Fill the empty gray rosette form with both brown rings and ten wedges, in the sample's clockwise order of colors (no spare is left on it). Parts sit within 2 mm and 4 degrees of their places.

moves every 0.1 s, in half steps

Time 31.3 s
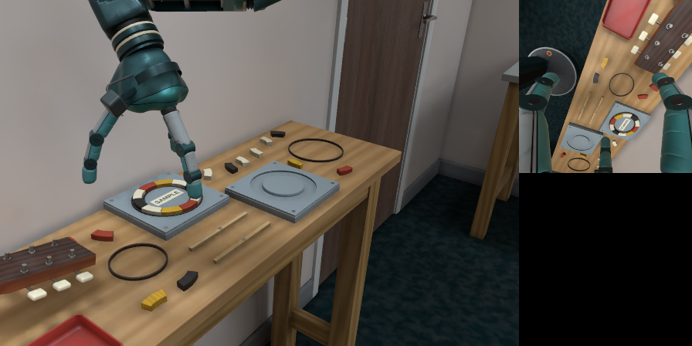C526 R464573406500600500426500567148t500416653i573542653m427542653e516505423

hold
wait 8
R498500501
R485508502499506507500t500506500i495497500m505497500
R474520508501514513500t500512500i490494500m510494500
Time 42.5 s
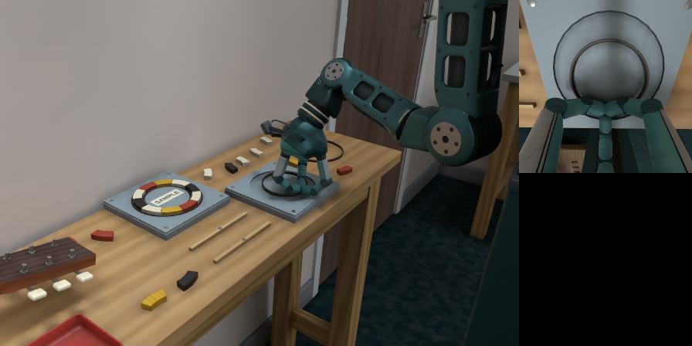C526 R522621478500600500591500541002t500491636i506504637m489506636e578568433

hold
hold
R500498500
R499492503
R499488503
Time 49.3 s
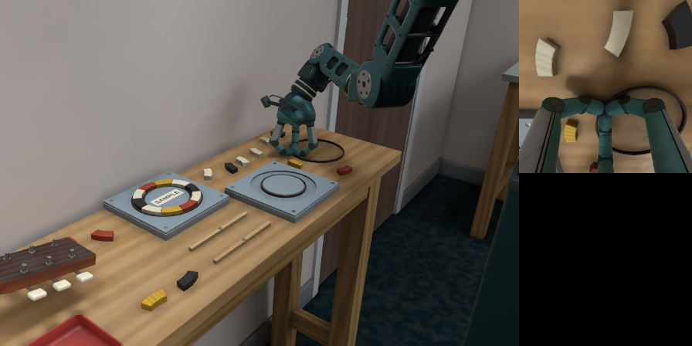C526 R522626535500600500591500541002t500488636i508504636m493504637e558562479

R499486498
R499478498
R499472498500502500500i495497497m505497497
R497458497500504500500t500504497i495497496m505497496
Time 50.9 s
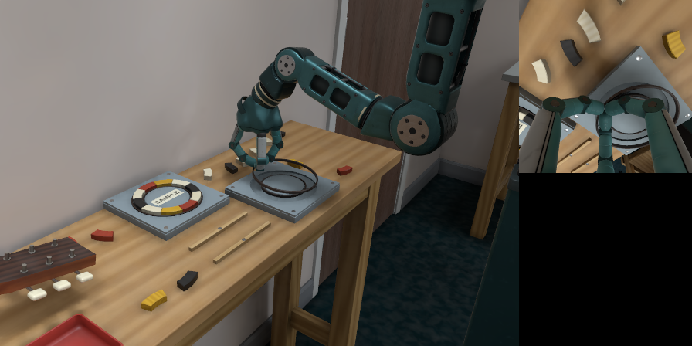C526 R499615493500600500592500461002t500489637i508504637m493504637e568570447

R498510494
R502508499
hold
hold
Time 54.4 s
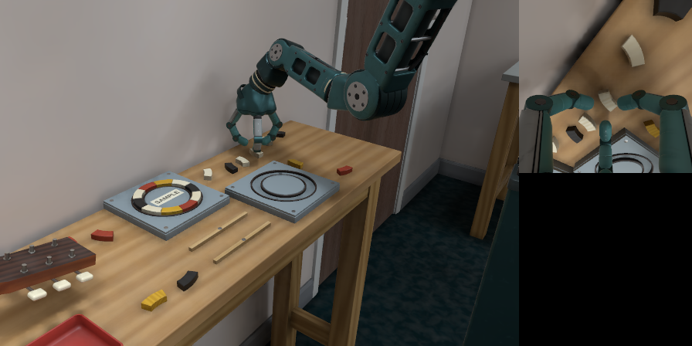C526 R498620532500600499591500459038t500473637i524514636m476514636e552564470

R500514500
R500512500
hold
R500502500
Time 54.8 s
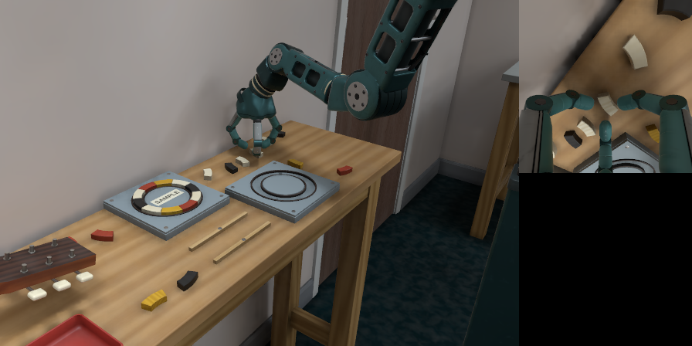C526 R498622532500600500591500459038t500473637i524514636m476514636e552564470

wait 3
R499502498t500506499i496498500m504498500
R499506498500498500500
R499510498t500506500
R500512500i496498500m504498500
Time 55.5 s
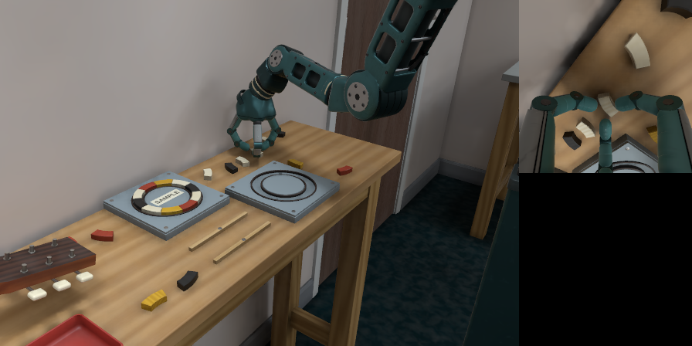C526 R498623531500600500592500460029t500479636i520512636m479512636e552564470

R500508500t500502500i496498500m504498500
Rt500502500i496498500
Rt500503500i496498501m504498501
Rt500504500i496498500m504498500
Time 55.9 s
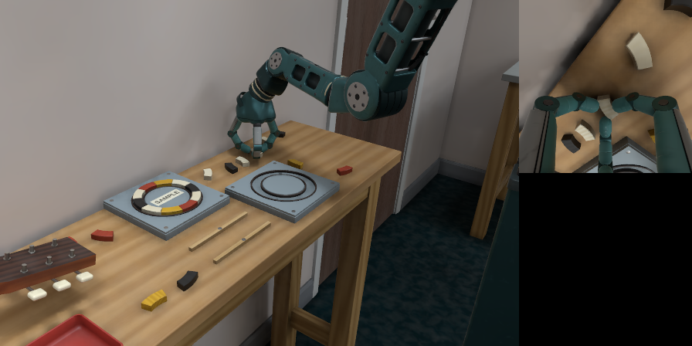C526 R498624531500600500592500460022t500481637i517510637m483510637e552564470

Rt500499500i499500500m501500500
Rt500501498i497498497m503499497
R500500500t500502497i495497496m504498496
R500488500t500502498i496498497m503498497
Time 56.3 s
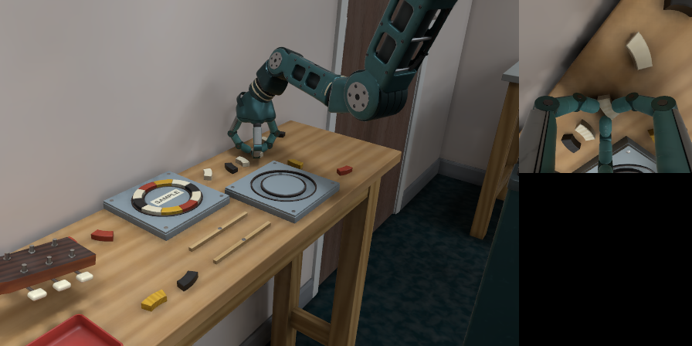C526 R498624531500600500592500460020t500482636i516510636m484509636e552564470

R499472498m502499499
R503458489502498499500
R506452473500492500500
R510464442500482500500
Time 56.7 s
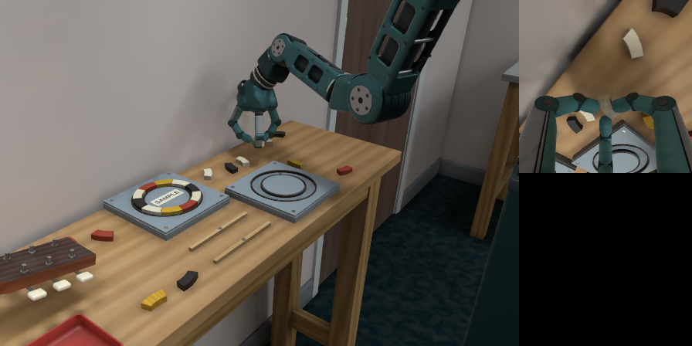C526 R499615527500600501593500464021t500482636i516510636m484509636e553565468

R516484408500474500500m503498498
R521496381499466498500i496497497
R524500370497462499500
R524502365498462501500
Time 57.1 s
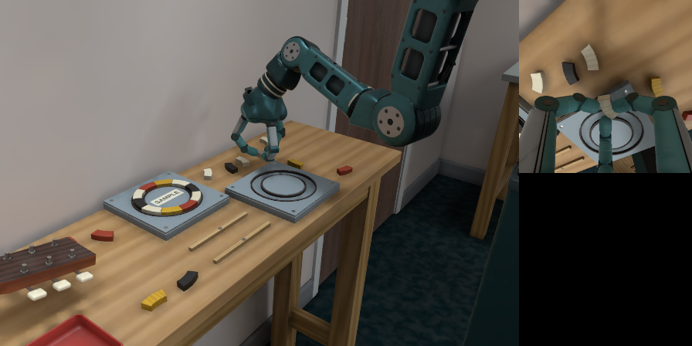C526 R503614502500600501599500488020t500482636i517510636m484509636e562569453

R524502365498462501500
R522504370497462499500
R521508381497464499500
R516508410498474501500
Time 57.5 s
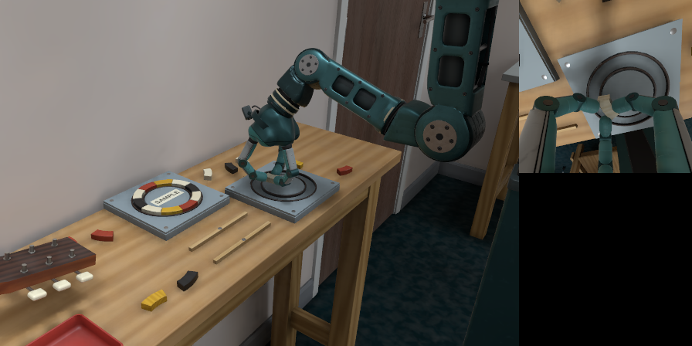C526 R508615476500600501599500515020t500482636i517510636m484509636e576569440

R511508444498484501500
R504510473498492501500
R499510492t500501500i497498499m502499499
hold
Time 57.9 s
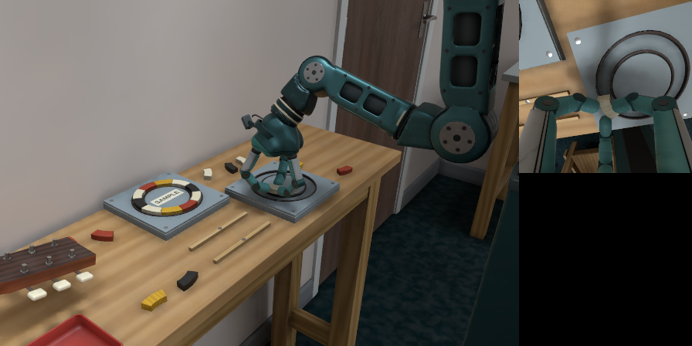C526 R509617470500600500598500520020t500482636i517510636m484509636e581568438

hold
R500502500i497497498
hold
Rt500500499
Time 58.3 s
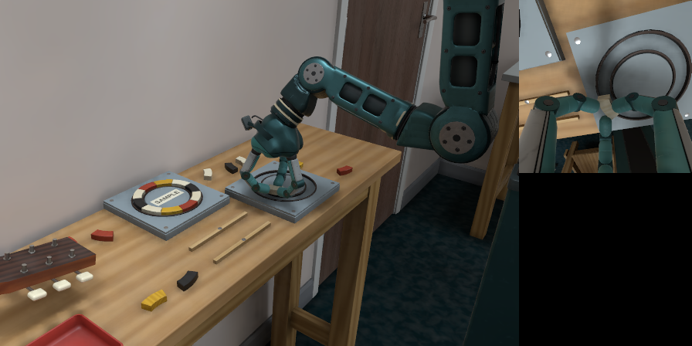C526 R509617470500600500598500520020t500482636i517510636m484509636e581568438

hold
hold
R501502502500502500500
R501506504t500501500i497497498
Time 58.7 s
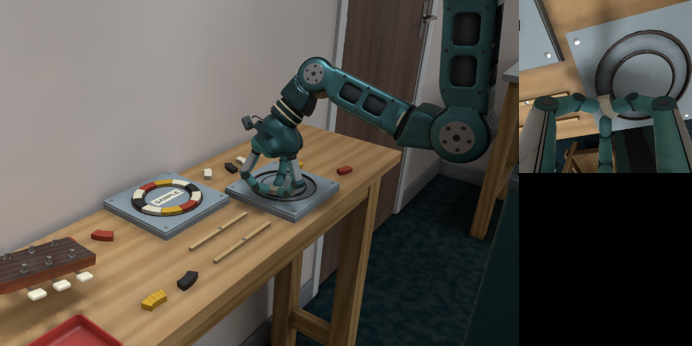C526 R509617471500600500598500519021t500481636i516510636m484509636e581568438

R501512502i497497498
R500514500i497497498
R500514500i497497498
R500512500i497497498
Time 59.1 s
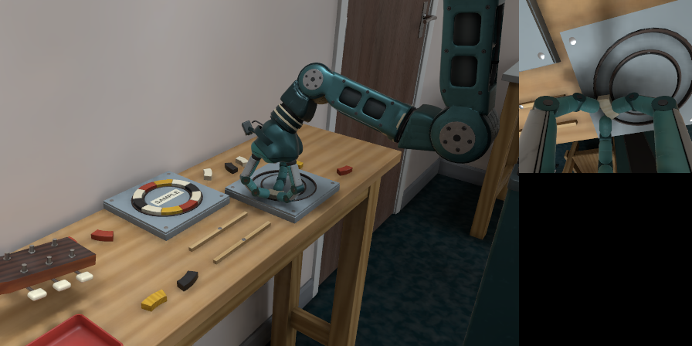C526 R509620471500600500598500519021t500481636i516509636m484509636e581568438

Ri497497498
Ri497497498m502499498
Ri497497498
Ri497497498
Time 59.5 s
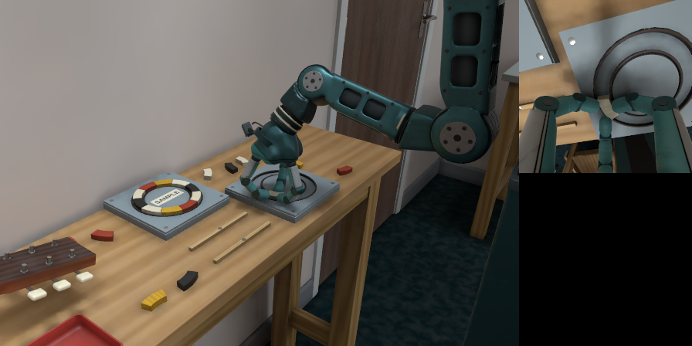C526 R509621471500600500598500519021t500481636i516509636m484509636e581568438

Ri497497499
R502500499i497497499
Ri497497499
R502500499i497497498
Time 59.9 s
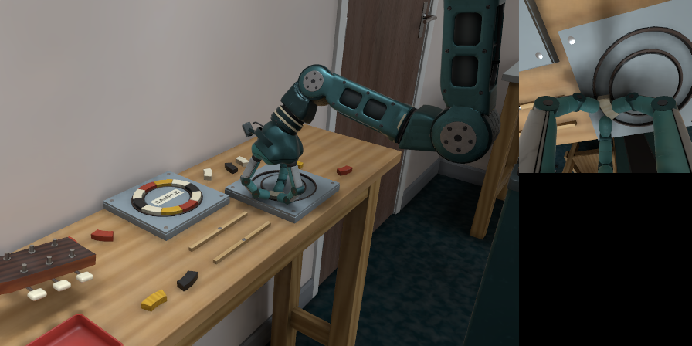C526 R509621471500600500598500519021t500481636i516509636m484509636e581568438

Ri497497498
Ri497497498
Ri497497498
Ri498498498m501499499
Ri499499500m501500500
Rt500499500i501500500m499500500
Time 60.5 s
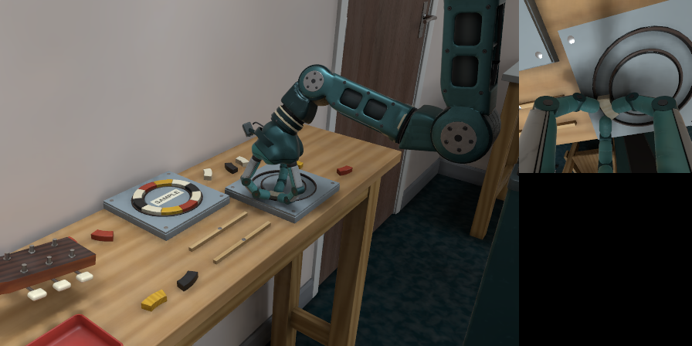C526 R509621471500600500598500519021t500481636i517510636m484509636e581568438

Rt500498500i501501500m499501500
Rt500497500i502501500m498501500
R500494500t500497500i502501500m497502500
R499484498t500494500i505503500m494503500
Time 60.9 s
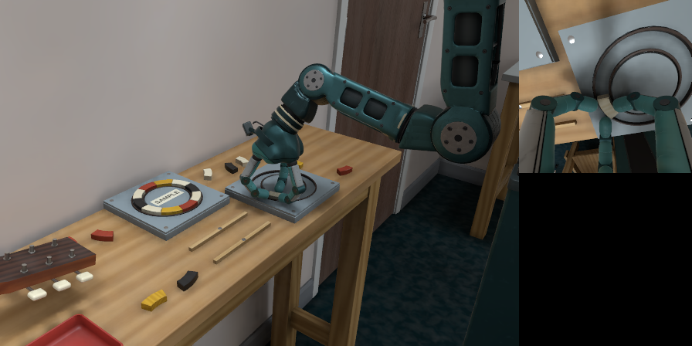C526 R509620471500600500598500519026t500478636i519511636m482511636e581568438

R492476496500498500500t500494500i505503500
R480472492500494500500m496502500
R456480481500486500500
R430490467500478500500
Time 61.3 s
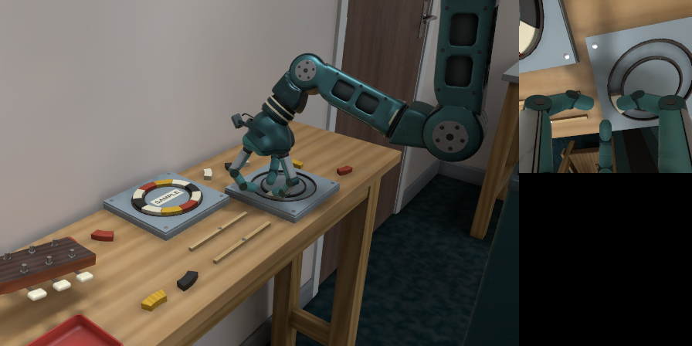C526 R503615468500600500597500526037t500473636i523513637m477513636e578569441

R413498447499472498500
R405498431500470500500
R406498414498470501500
R409500400498468501500
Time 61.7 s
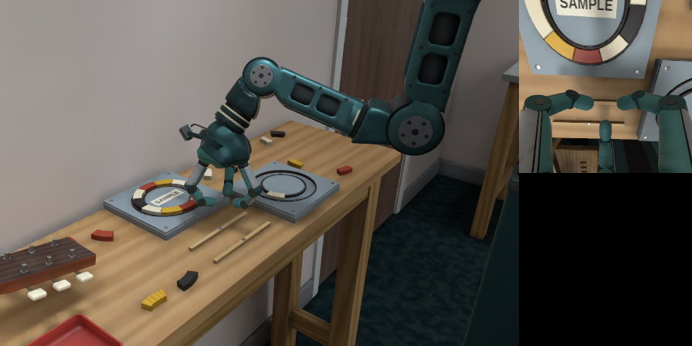C526 R483615452501600501588499547037t500473636i523513637m477513636e564569447

R416500389498468501500
R426500379499468503500
R436500372499470503500
R447500368498470501500
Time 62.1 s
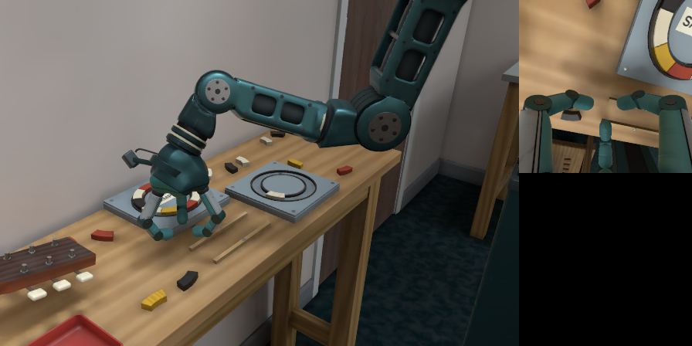C526 R468615426500600501575499566037t500473636i523513637m477513636e548567445

R460500363498472501500
R471504364496474501500
R482516384496478501500
R491526410498484501500
